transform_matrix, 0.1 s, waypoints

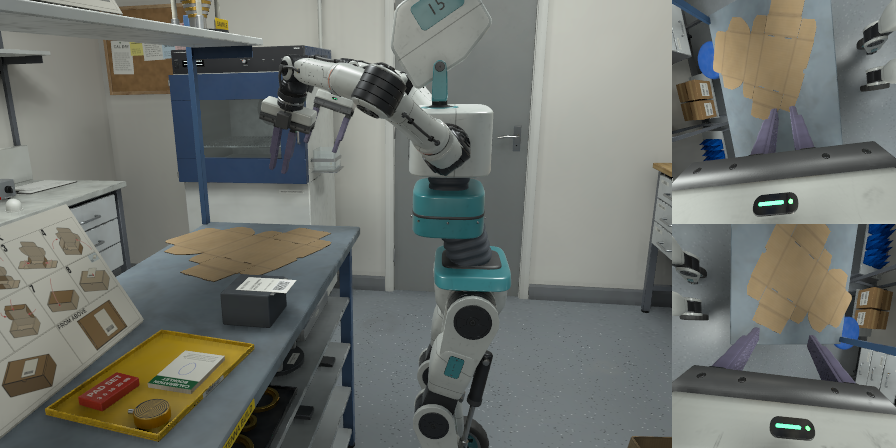R 453 -213 1178, 32 22 -92, 95 -9 31, 90. L 469 212 1176, 29 -25 -92, -95 1 -30, 22. Base. Camera 53 1562 1400, 19 -95 -26, -98 -19 -3
right matrix: 0.014 0.947 0.322 0.453 0.972 -0.089 0.218 -0.213 0.235 0.310 -0.921 1.178; gripper: 0.090
left matrix: -0.089 -0.952 0.292 0.469 -0.968 0.014 -0.250 0.212 0.234 -0.304 -0.923 1.176; gripper: 0.022
base: 0.000 0.000 0.000

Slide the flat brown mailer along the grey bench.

right matrix: 0.051 0.940 0.338 0.463 0.972 -0.125 0.201 -0.206 0.231 0.318 -0.919 1.136
left matrix: -0.129 -0.951 0.282 0.498 -0.963 0.052 -0.263 0.202 0.235 -0.306 -0.923 1.131; gripper: 0.000
